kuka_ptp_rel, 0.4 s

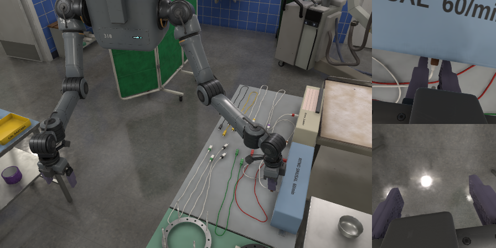R joints 29 -5 -10 67 3 -96 8, 585 -149 101, 0 0 -100, 0 -100 0, 94. L joints 22 22 37 59 17 -82 18, 437 675 69, 3 15 -99, 97 -24 0, 18. Torso joints 592. Base. Camera 1197 503 996, -75 -17 -65, -19 98 -3

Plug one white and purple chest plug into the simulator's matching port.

L: PTP_REL {A1 -10.14, A2 -5.36, A3 8.69, A4 17.73, A5 -6.14, A6 -4.80, A7 -11.35}
